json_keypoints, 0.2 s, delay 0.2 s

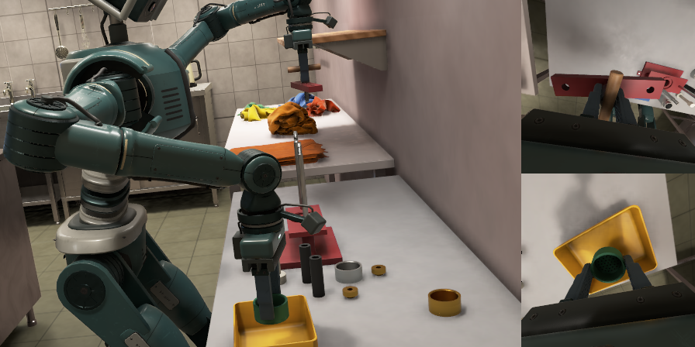R 297 -455 90, 0 0 -100, -20 -98 0, 53. L 433 295 369, -1 0 -100, -1 -100 0, 22. Base. Camera 320 -1334 496, -2 97 -22, 99 -1 -11
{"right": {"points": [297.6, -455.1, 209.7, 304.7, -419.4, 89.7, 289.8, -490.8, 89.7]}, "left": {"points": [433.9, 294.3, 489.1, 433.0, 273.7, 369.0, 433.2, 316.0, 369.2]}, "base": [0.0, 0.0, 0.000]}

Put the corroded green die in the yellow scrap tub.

{"right": {"points": [300.3, -451.4, 161.8, 305.8, -420.9, 41.6, 292.8, -482.5, 41.9]}, "left": {"points": [433.7, 294.3, 490.7, 433.0, 284.9, 370.6, 433.1, 304.9, 370.7]}, "base": [-0.1, -0.2, 0.000]}
